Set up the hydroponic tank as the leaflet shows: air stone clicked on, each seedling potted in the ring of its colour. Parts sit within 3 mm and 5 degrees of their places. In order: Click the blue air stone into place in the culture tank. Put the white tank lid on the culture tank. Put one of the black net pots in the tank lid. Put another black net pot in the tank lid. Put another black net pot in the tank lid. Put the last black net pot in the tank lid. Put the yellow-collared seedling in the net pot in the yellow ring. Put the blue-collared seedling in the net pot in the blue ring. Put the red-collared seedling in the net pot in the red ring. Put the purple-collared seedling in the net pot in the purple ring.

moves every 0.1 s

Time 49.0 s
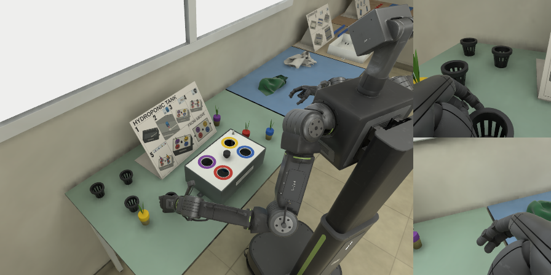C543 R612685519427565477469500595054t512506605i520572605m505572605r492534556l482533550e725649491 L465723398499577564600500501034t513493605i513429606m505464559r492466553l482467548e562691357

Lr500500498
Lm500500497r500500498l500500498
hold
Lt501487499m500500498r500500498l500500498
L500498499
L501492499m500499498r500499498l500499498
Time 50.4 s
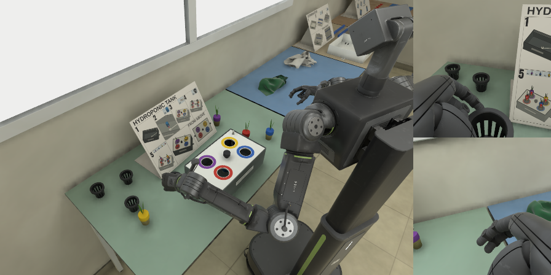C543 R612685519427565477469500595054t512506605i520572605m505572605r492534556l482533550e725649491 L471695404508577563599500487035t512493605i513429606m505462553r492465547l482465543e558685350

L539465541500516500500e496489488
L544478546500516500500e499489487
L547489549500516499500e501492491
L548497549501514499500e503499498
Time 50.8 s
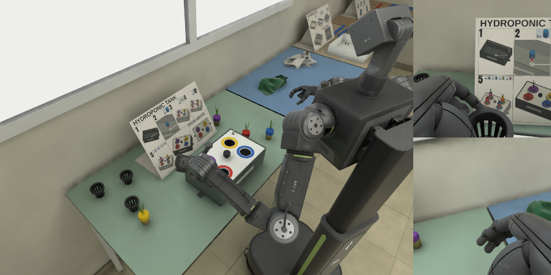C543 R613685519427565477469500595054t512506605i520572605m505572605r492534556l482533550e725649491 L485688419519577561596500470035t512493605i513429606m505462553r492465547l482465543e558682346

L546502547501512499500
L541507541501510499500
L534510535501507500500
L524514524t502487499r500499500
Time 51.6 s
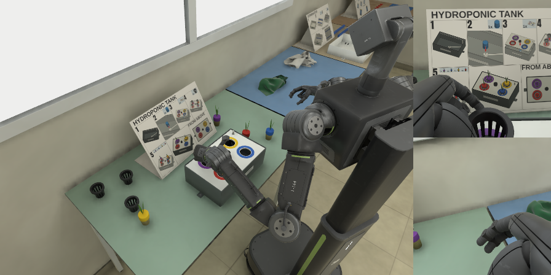C543 R613685519427565477469500595054t512506605i520572605m505572605r492534556l482533550e725649491 L501694434525577559592500460035t514493605i513429606m505462553r492464547l482465543e562685349

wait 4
L500500499
hold
hold
L501506499
L501512498
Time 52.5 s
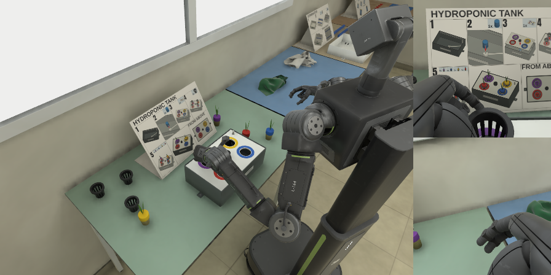C543 R613685519427565476469500595054t512506605i520572605m505572605r492534556l482533550e725649491 L501695434525577559592500460035t514493605i513429606m505462553r492464547l482465543e562685349

L501520498
L501524499
L501526499
L501524499
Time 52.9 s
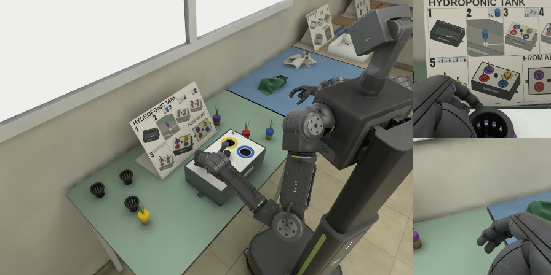C543 R613685519427565476469500595054t512506605i520572605m505572605r492534556l482533550e725649491 L501702434525577559592500460035t514493605i513429606m505462553r492464547l482465543e565686350

L500519499
L500513499
L500507499
hold
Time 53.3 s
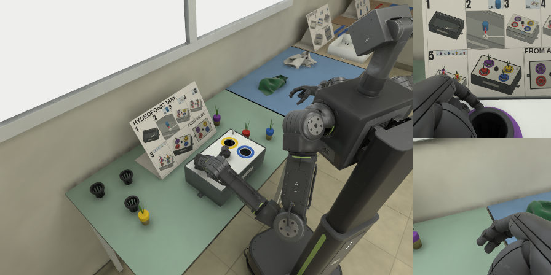C543 R613685519427565476469500595054t512506605i520572605m505572605r492534556l482533550e725649491 L501706434525577559592500460035t514493605i513429606m505462553r492464547l482465543e567687350

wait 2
Lt500490499i501510499
Lt500497500i500503500
Lt500501500i500499500
Lt500501500i500499500
Lt500502500i500498500
Lt500502500i500498500
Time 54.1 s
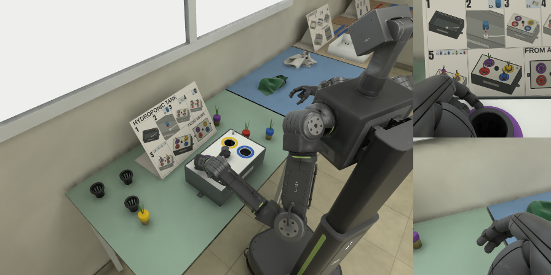C543 R613685519427565476469500595054t512506605i520572605m505572605r492534556l482533550e725649491 L501707434525577559592500460039t513495605i513426605m505462553r492464547l482465543e567687350

Lt500505500i500495500m500500501r500501501l500500501
Lt500510500i500491500m500501505r500501504l501502502
Li500492500m500501506r500501503l500501503
Lt499505500m500501506r500501506
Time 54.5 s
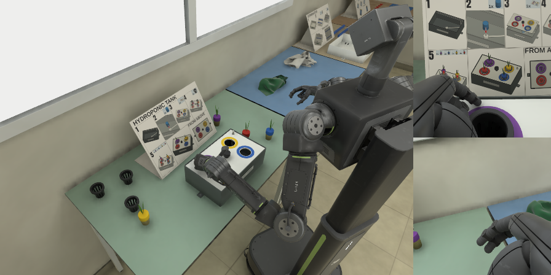C543 R613685519427565476469500595054t512506605i520572605m505572605r492534556l482533550e725649491 L501707434525577559592500460053t513505605i513416605m505464558r492465551l482467545e567687350

Lm500500504l500501505
Lm500500503
Lr500500502
hold
hold
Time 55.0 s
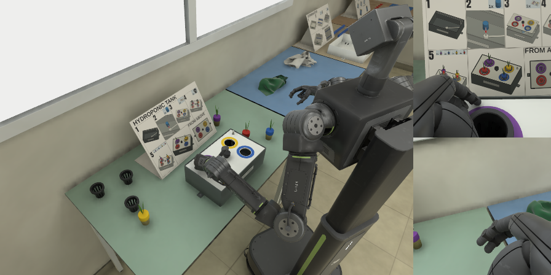C543 R613685519427564476469500595054t512506605i520572605m505572605r492534556l482533550e725649491 L501707434525577559592500460053t512506605i513416605m505464562r492466556l482468550e567687350

L498490498
L495480496
L487465493
L477457492
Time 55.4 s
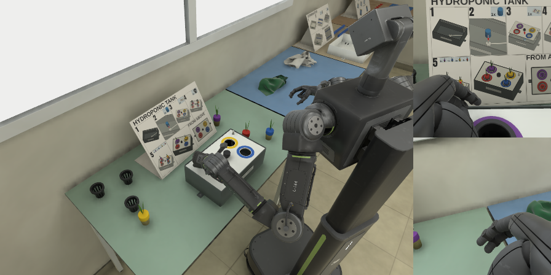C543 R613685519427564476469500595054t512506605i520572605m505572605r492534556l482533550e725649491 L499700433525577559592500460053t512506605i513416605m505464562r492466556l482468550e564686349

L461456490
L447462488
L437474486
L433484485
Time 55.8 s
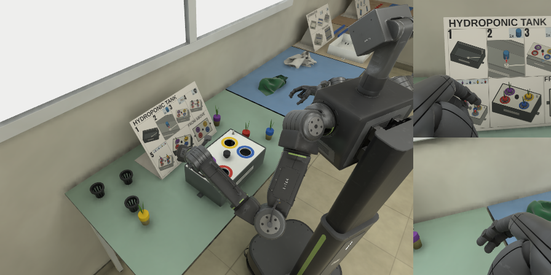C543 R613685519427564476469500595054t512506605i520572605m505572605r492534556l482533550e725649491 L482689429526577559592500460053t512506605i513416605m505464562r492466556l482468550e549681349

L438489486
L446490488
L461496491
L474503493
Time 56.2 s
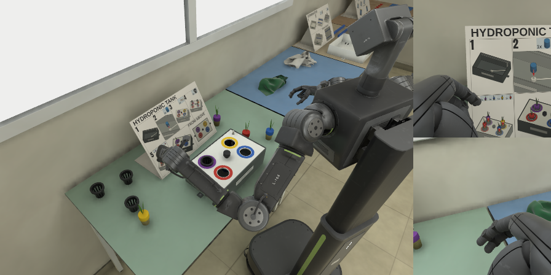C543 R612685519427565477469500595054t512506605i520572605m505572605r492534556l482533550e725649491 L465686426526576559591500460053t512506605i513416605m505464562r492466556l482468550e537676353

L486506496
L494505497
hold
hold
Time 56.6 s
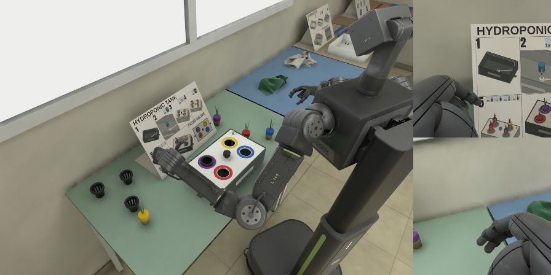C543 R612685519427565476469500595054t512506605i520572605m505572605r492534556l482533550e725649491 L463688425526577559592500460053t512506605i513416605m505464562r492466556l482468550e535676354

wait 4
L502499500
hold
hold
hold
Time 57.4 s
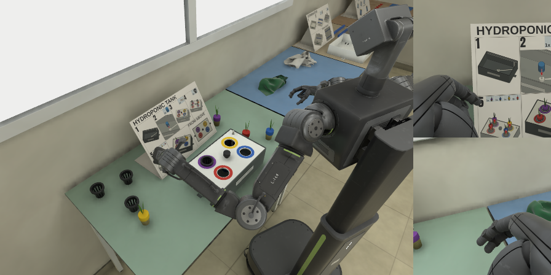C543 R612685519427565476469500595054t512506605i520572605m505572605r492534556l482533550e725649491 L463688426525577559592500460053t512506605i513416605m505464562r492466556l482468550e535676354

hold
B499503500
B496511500
B492524500
B487536500
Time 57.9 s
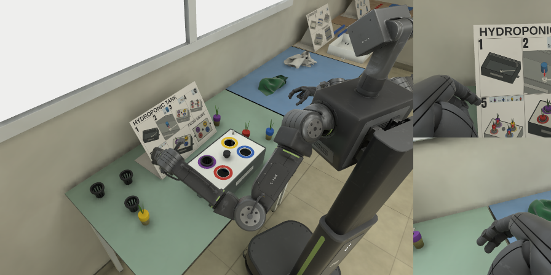C543 R610686517427564476469500595054t512506605i520572605m505572605r492534556l482533550e721649488 L461687423525577559592501460053t512506605i513416605m505464562r492466556l482468550e532676350

B483547500
B481554500
B479559501
B479561501
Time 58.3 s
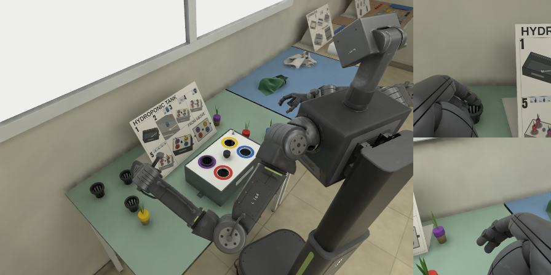C543 R593685499427565476469500595054t512506605i520572605m505572605r492534556l482533550e705649472 L444688406525577559592500460053t512506605i513416605m505464562r492466556l482468550e516676334

B479560500
B481555500
B483547500
L503498500500500500500 B487538500
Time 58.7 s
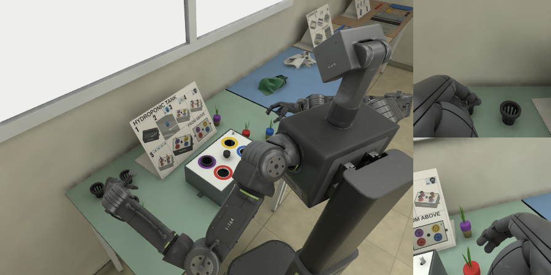C543 R575685482428565477469500595054t512506605i520572605m505572605r492534556l482533550e688649455 L426689388526577559592500460053t512506605i513416605m505464562r492466556l482468550e499676317

B491526500
B495513500
hold
hold
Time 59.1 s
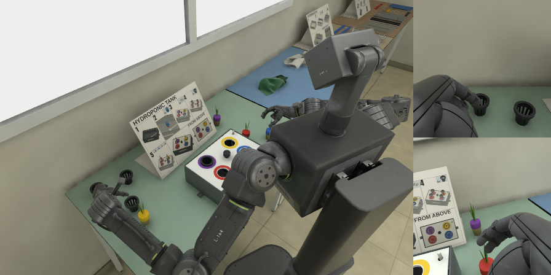C543 R570685476427565477469500595054t512506605i520572605m505572605r492534556l482533550e683649449 L421688383526577559592500460053t512506605i513416605m505464562r492466556l482468550e494676311

hold
hold
hold
hold
